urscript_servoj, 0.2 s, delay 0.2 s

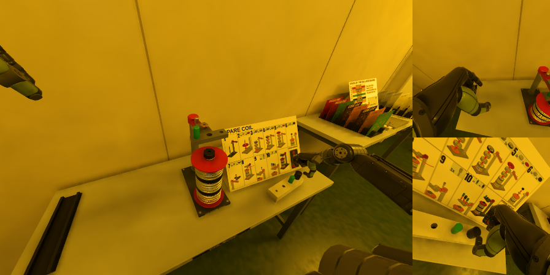R joints 128 111 -126 89 84 -53 -11, 347 -636 84, 1 1 -100, 99 -17 1, 23, tips 17 21 106, 17 74 107, 6 44 75, -10 40 66, -22 39 60. L joints 147 36 -80 103 102 -104 101, 359 100 550, 22 -30 -93, -90 -42 -8, 29, tips 15 -16 125, 15 -77 125, 6 -43 74, -10 -41 66, -21 -39 60. Torso joints 338. Base. Head -23 34. Camera 101 -38 586, 76 -33 -55, -40 -92 0
servoj([2.2337, 1.9423, -2.1996, 1.5455, 1.4659, -0.9214, -0.1908]) # right
rq_move(193) # right
set_thumb([0.017, 0.021, 0.106]) # right
set_index([0.017, 0.074, 0.107]) # right
set_middle([0.006, 0.044, 0.075]) # right
set_ring([-0.010, 0.040, 0.066]) # right
set_little([-0.022, 0.039, 0.060]) # right
servoj([2.5594, 0.6269, -1.4042, 1.8004, 1.7783, -1.8099, 1.7576]) # left
rq_move(178) # left
set_thumb([0.015, -0.016, 0.125]) # left
set_index([0.015, -0.077, 0.125]) # left
set_middle([0.006, -0.043, 0.074]) # left
set_ring([-0.010, -0.041, 0.066]) # left
set_little([-0.021, -0.039, 0.060]) # left
set_torso([0.338])
set_base([0.000, 0.000, 0.0000])
set_head([-0.4089, 0.5877])

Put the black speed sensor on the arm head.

servoj([2.2241, 1.9469, -2.2630, 1.5367, 1.4740, -0.8479, -0.2004]) # right
rq_move(192) # right
set_middle([0.006, 0.044, 0.074]) # right
set_ring([-0.010, 0.041, 0.066]) # right
set_little([-0.021, -0.039, 0.059]) # left
set_base([0.000, 0.000, -0.0001])
